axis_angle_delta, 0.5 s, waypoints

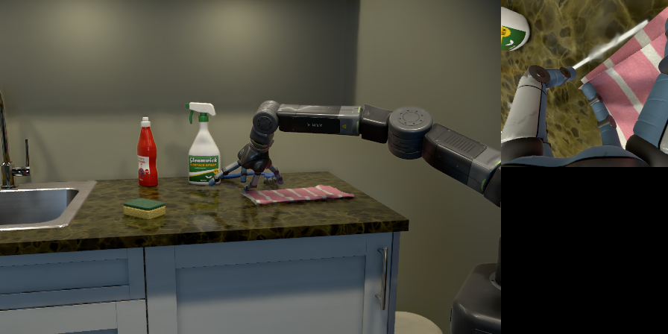R 788 -68 939, 46 -23 -86, -70 49 -51, 18, tips 0 -27 147, 112 0 130, 0 7 146, -112 0 130. Camera -27 1061 1263, 57 -80 -19, -82 -58 0

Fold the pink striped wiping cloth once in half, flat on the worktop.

position: 1.1 -0.3 -0.5; rotation: -0.54 -0.84 -0.01 2.7; gripper: 1.8; thumb: 0.0 0.0 0.0; index: 0.3 0.0 -0.3; middle: 0.0 -0.1 -0.1; ring: -0.3 0.0 -0.3
